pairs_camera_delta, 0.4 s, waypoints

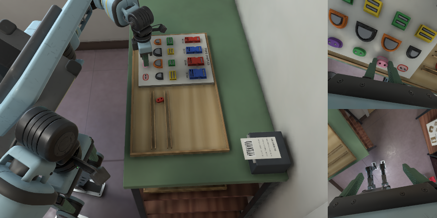R -179 158 621, 2 57 82, -27 79 -55, 110. L -77 -203 1186, 2 57 82, 22 80 -56, 30. Base. Camera 907, -2 -57 -82

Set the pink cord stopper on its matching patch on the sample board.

R: position x=+0 y=+0 z=+0 | L: position x=+0 y=+7 z=+10 grip=-30 | base forward=+0 left=+0 turn_left=+0.0
